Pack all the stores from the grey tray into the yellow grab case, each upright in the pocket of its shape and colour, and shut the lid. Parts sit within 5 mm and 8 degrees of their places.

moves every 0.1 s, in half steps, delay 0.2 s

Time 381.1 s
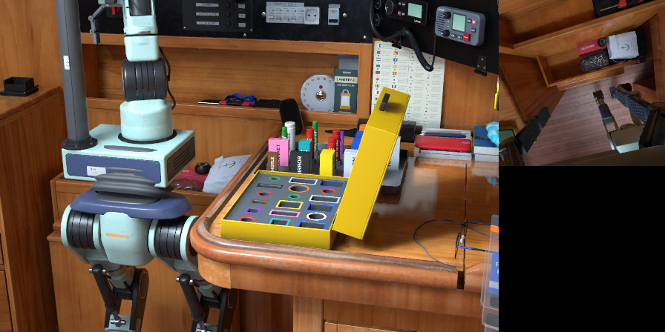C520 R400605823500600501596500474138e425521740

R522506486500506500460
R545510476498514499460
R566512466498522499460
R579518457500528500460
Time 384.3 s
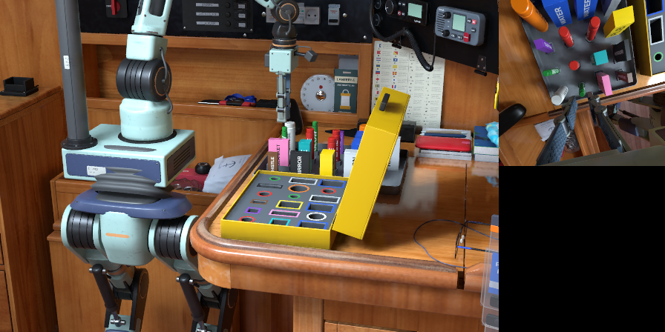C520 R521642754500600500474500404026e450522739

hold
R505502498
R509508495
R508518497
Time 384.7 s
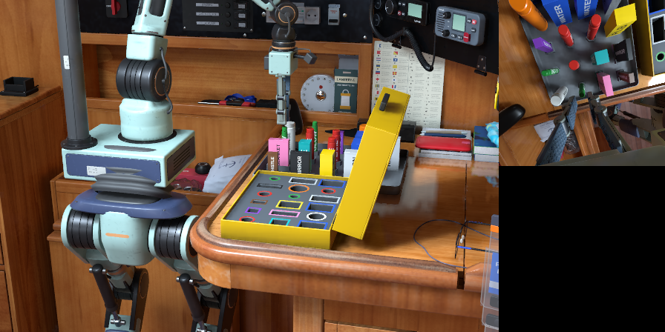C520 R521643754500600500474500403026e451522740

R503524499
R500528500
R498530499
R500526500
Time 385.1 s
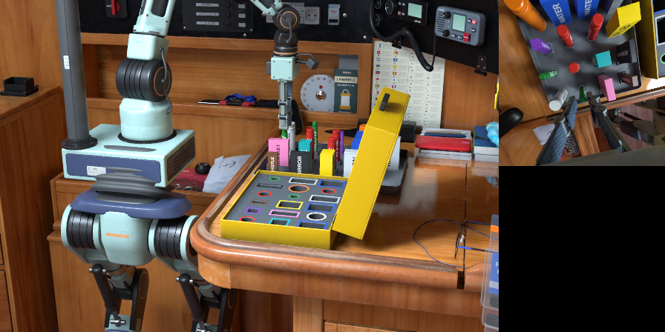C520 R522648754500600500474500403026e453524743

R500520500
R500510500
hold
hold
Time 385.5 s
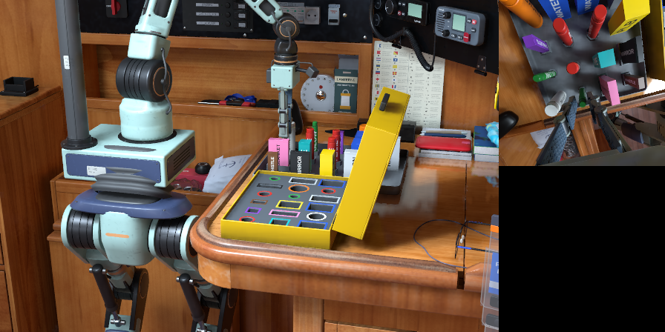C520 R522652754500600500474500403026e456525745

R500500500500500500484
hold
hold
hold
R500496500
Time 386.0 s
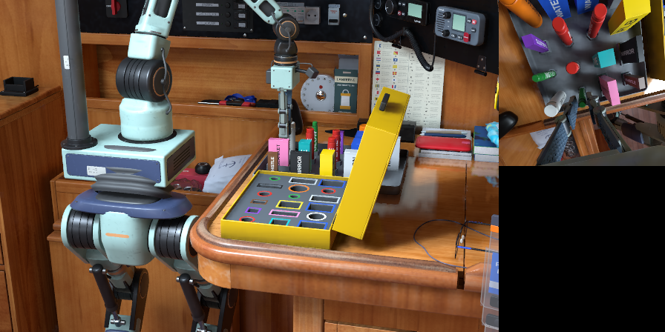C520 R522652754500600500474500403015e456525745

R500476500
R500452500
R499428497
R497416492
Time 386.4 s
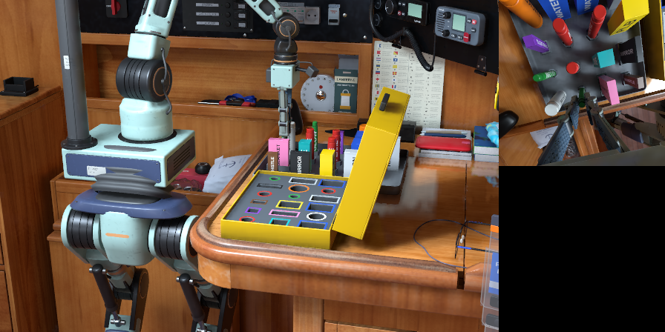C520 R522646754500600500474500403015e453523742

R497416470
R493432443
R490454421
R487476409
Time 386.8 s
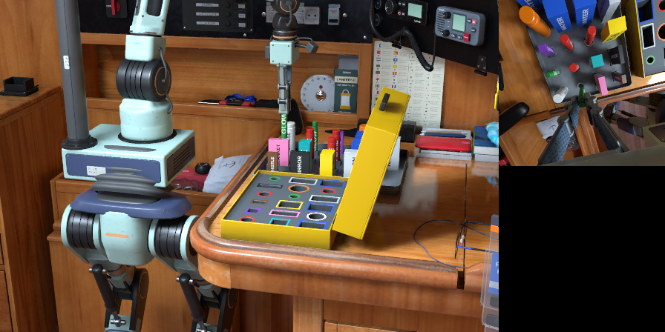C520 R521631749501600500474500403015e445519728

R486494402
R486502402
R486506402
R486508402
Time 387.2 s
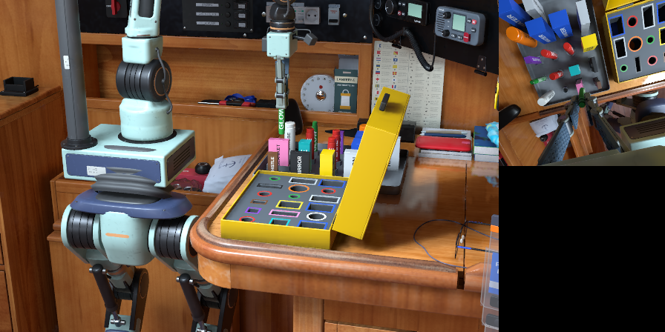C520 R518627729500600501474501403015e440517715

R487508404
R486510406
R488514412
R489520423
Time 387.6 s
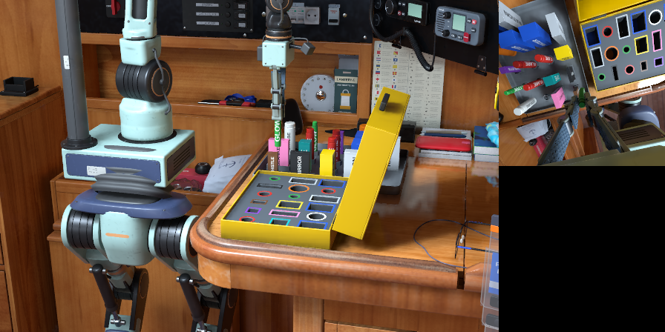C520 R515628708500600501474501403015e437517709

R494532454
R499538484
R502532496
R501522498
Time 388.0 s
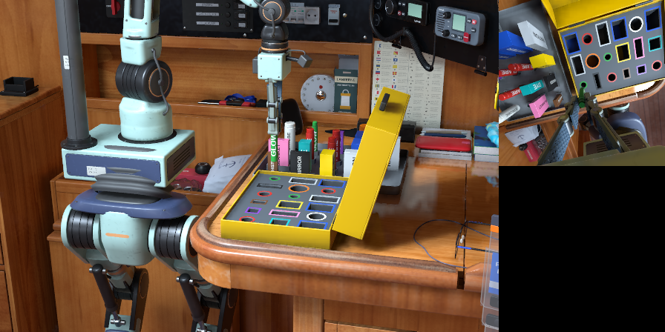C520 R513634694500600500474500403015e442517714

R500512500
hold
hold
hold
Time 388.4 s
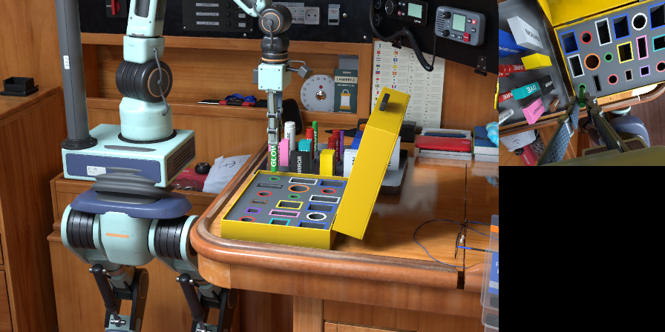C520 R513638694500600500474500403015e445518718

R503504499
R503508499
R503516499
R500524500e526508528
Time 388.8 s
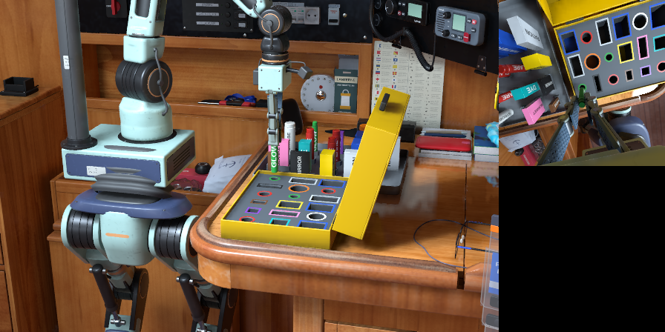C520 R513639694500600500474500403015e446518719

R500532500
R500534500
R498536499
R500534500
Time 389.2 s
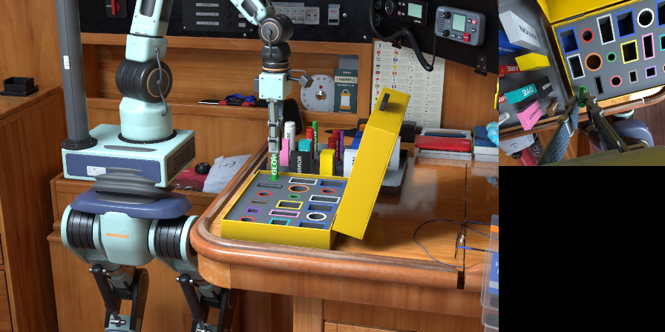C520 R513646694500600500474500403015e453520725

R500528500
R500518500
hold
R500502500
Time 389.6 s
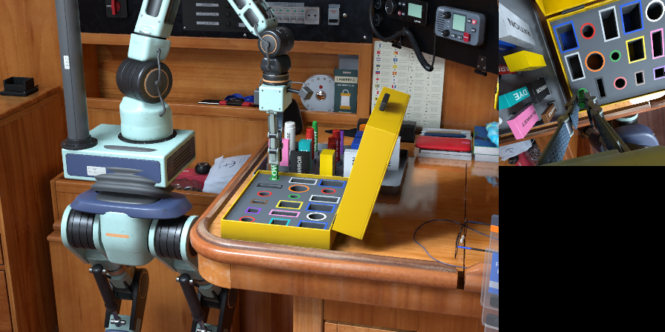C520 R513652694500600500474500403015e458522728

hold
hold
R500500500500500500510
R500500500500500500505
hold
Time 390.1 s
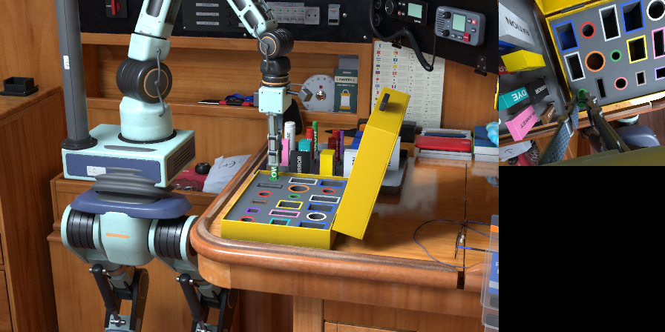C520 R513652694500600500474500403020e459522728

hold
R500488500
R502464501
R500440504
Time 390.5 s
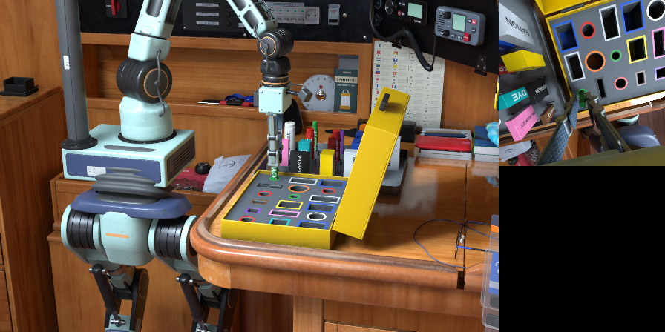C520 R513651694500600500474500403020e458521727

R499424511
R500428527500500500503
R498450553
R499478575
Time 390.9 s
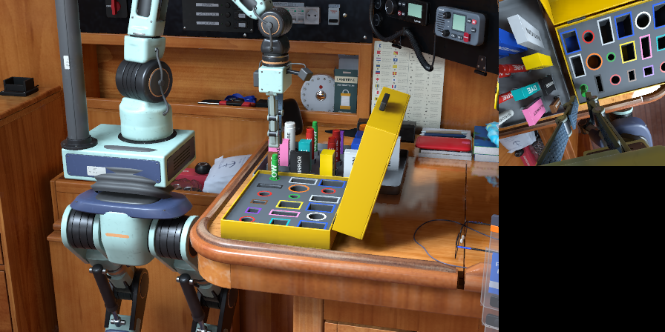C520 R513636697501600500474500403022e442517715

R499506584
R499526584
R499536578
R499542555502498501500
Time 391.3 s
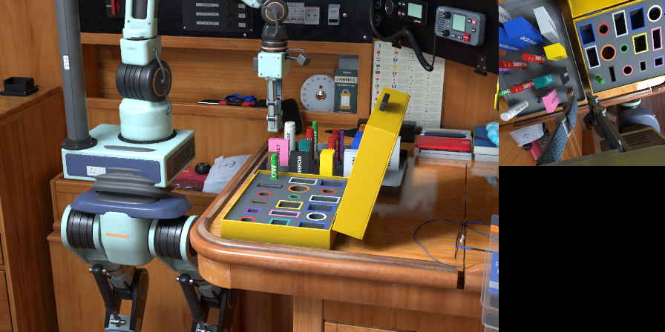C520 R513636714500600499474499403023e440517714

R500544527
R501538507
R500526500
R498516499
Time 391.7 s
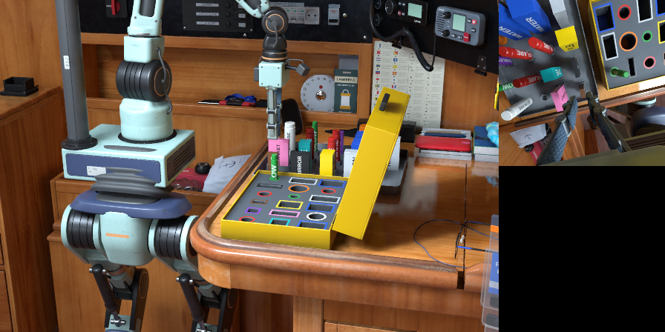C520 R514645721500600500475500403023e446519726

hold
hold
hold
R498512499
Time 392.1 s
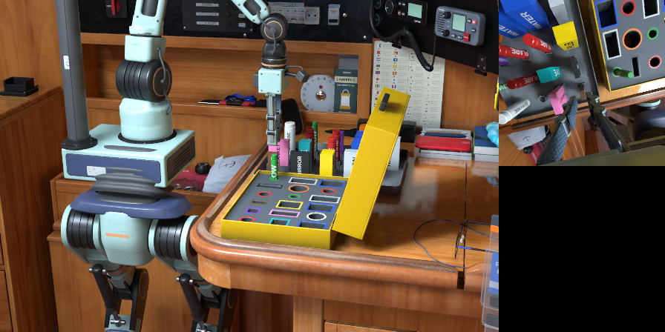C520 R513647721500600500475500403023e448519727

R496524498
R498528499500502500500
R500528500
R500528500
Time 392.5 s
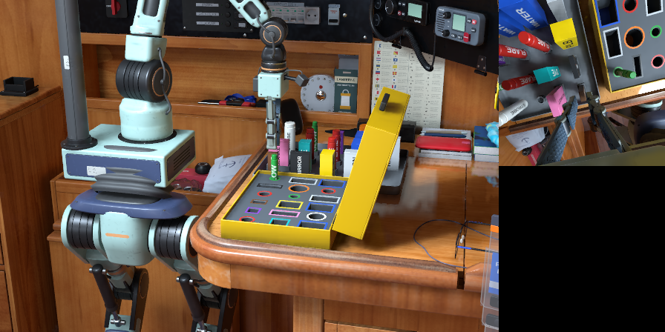C520 R513651721500600500474500403023e450520730

R500528500
R498526499
R498520499
R500510500
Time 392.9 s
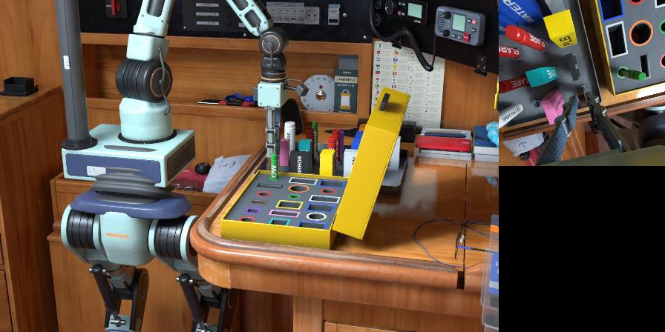C520 R513657721500600500474500403023e455522735

hold
hold
R500500500500500500485
hold
hold
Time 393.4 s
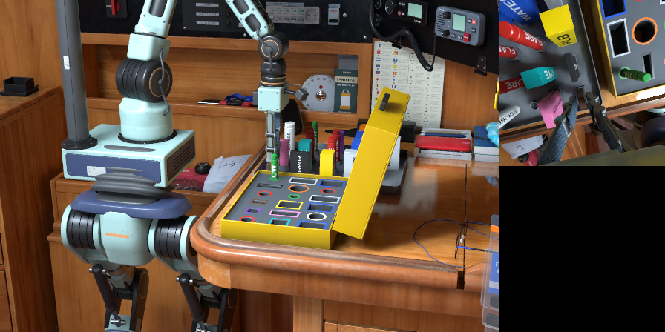C520 R513658721500600500474500403023e456523735

hold
hold
hold
R500496500
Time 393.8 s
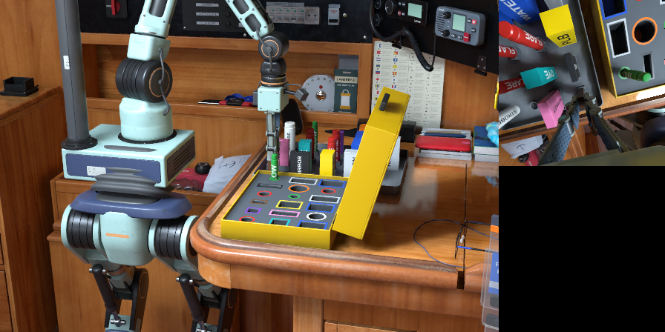C520 R513658721500600500474500403012e456523735

R500476500
R500452500
R499428502
R500412500
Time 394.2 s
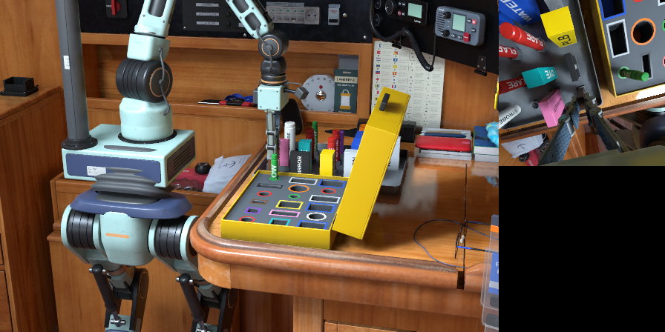C520 R513655721500600500474500403012e452521732

R499406488
R496410471
R491434442
R489460419
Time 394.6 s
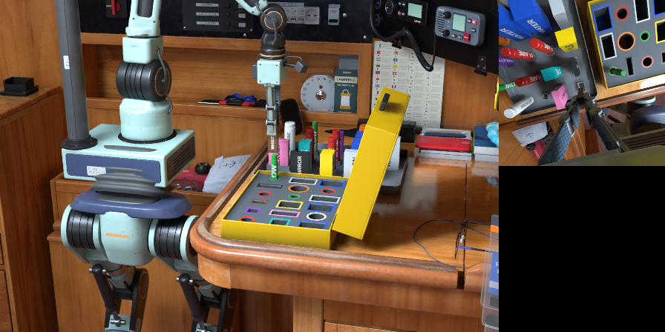C520 R513633718501600500474500403012e438517710

R487484404e472508444
R486502402
R486512402
R487514400
